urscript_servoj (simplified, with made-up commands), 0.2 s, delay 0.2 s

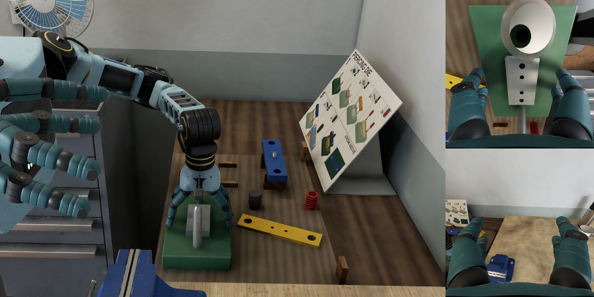R joints 16 63 71 143 -81 103 -60, 304 -346 500, 94 16 -29, 16 -99 -4, 112, tips 19 -66 131, 19 66 131, -19 66 131, -19 -66 131. L joints 55 41 -68 118 -115 99 -111, 393 124 69, 1 1 -100, -100 1 -1, 112, tips 19 65 131, 19 -65 131, -19 -65 131, -19 65 131. Torso joints 705. Base. Camera 418 -717 704, 2 87 -48, 100 0 3
right: servoj([0.2788, 1.1066, 1.2416, 2.4886, -1.4194, 1.8061, -1.0400])
right: rq_move(0)
right: set_thumb([0.019, -0.066, 0.131])
right: set_index([0.019, 0.066, 0.131])
right: set_middle([-0.019, 0.066, 0.131])
right: set_ring([-0.019, -0.066, 0.131])
left: servoj([0.9573, 0.7189, -1.1907, 2.0515, -2.0066, 1.7293, -1.9390])
left: rq_move(0)
left: set_thumb([0.019, 0.065, 0.131])
left: set_index([0.019, -0.065, 0.131])
left: set_middle([-0.019, -0.065, 0.131])
left: set_ring([-0.019, 0.065, 0.131])
set_torso([0.705])
set_base([0.000, 0.000, 0.0000])

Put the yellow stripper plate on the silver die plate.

left: servoj([1.0262, 0.6482, -1.1130, 1.8779, -1.9614, 1.7948, -1.7058])
left: rq_move(80)
left: set_thumb([0.019, 0.043, 0.129])
left: set_index([0.019, -0.046, 0.130])
left: set_middle([-0.019, -0.047, 0.131])
left: set_ring([-0.019, 0.046, 0.131])
set_base([0.000, 0.000, -0.0004])
